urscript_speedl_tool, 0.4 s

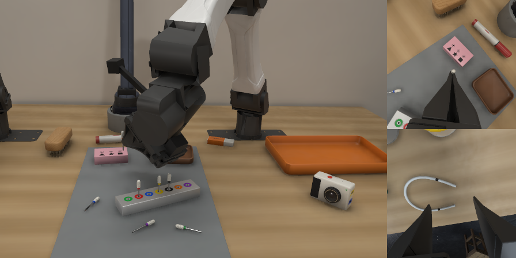R -400 217 464, -3 100 0, 100 3 8, 75. L -113 274 642, -45 80 40, 65 -1 76, 1. Camera 344, 2 36 93, 100 -5 0

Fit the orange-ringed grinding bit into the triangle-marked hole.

speedl(in_tool([0.000, 0.000, 0.000, 0.00, 0.00, 0.00]), a=5) # right
rq_move(0) # right
speedl(in_tool([0.097, -0.008, 0.111, -0.08, 0.00, 0.08]), a=5) # left
rq_move(255) # left
